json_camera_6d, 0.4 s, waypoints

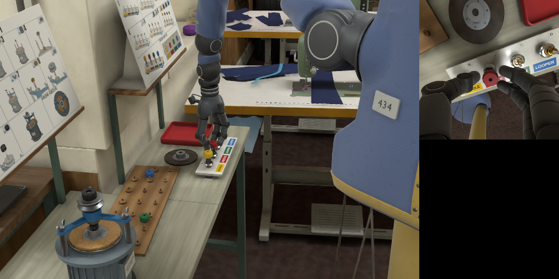R 8 8 1926, 4 89 45, 60 -38 70, 32, tips 0 -28 177, 15 27 178, -15 26 178. Base. Camera 936, -4 -90 -44
{"arm": {"position": [0.008, 0.008, 1.926], "rotation": [-0.797, -0.241, 0.554, 0.603, -0.379, 0.702], "gripper": 0.032, "thumb": [0.000, -0.028, 0.177], "index": [0.015, 0.027, 0.178], "middle": [-0.015, 0.026, 0.178]}, "base": [0.000, 0.000, 0.000]}

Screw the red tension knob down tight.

{"arm": {"position": [0.010, 0.008, 1.926], "rotation": [-0.985, -0.035, 0.171, 0.169, -0.446, 0.879], "gripper": 0.032, "thumb": [0.000, -0.027, 0.177], "index": [0.015, 0.027, 0.178], "middle": [-0.015, 0.027, 0.178]}, "base": [0.000, 0.000, 0.000]}
